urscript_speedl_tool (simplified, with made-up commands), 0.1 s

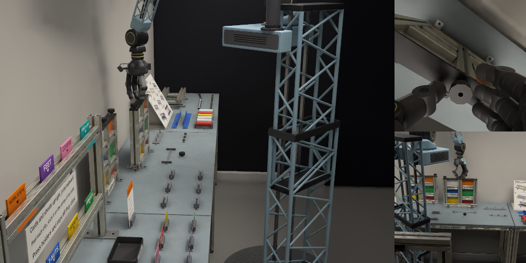R -279 514 2346, 1 100 0, -47 0 88, 37, tips 0 -31 175, 30 29 178, 0 30 178, -30 29 178. Base. Camera 1621, 0 28 96, 100 -1 0

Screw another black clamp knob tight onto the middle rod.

speedl(in_tool([-0.006, -0.002, 0.004, 0.02, 0.01, -1.88]), a=5)
rq_move(192)
set_thumb([0.000, 0.000, 0.000])
set_index([0.000, 0.000, 0.000])
set_middle([0.000, 0.000, 0.000])
set_ring([0.000, 0.000, 0.000])
set_base([0.000, 0.000, 0.00])
